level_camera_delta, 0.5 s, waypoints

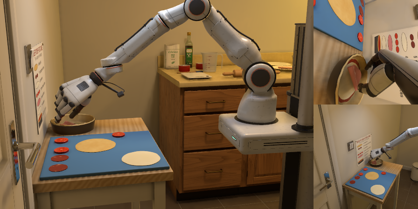R -381 396 1437, -55 76 34, -51 0 -86, 37, tips 21 26 177, 22 107 178, 9 62 105, -14 57 94, -30 55 85. Base. Camera 451, 0 23 97, 100 1 0

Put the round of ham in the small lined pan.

R504525511500500500502t500499500i500502500m500500500l501500500 B500500500
